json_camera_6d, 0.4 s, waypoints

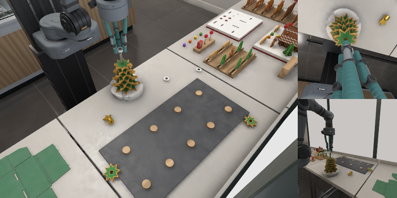R -115 -203 804, 3 64 77, 25 74 -62, 25. Base. Camera 725, -3 -64 -77
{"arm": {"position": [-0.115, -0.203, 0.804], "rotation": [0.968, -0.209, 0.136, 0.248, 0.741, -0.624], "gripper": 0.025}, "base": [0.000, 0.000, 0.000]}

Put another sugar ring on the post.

{"arm": {"position": [-0.115, -0.191, 0.819], "rotation": [0.971, -0.201, 0.129, 0.237, 0.743, -0.626], "gripper": 0.020}, "base": [0.000, 0.000, 0.000]}
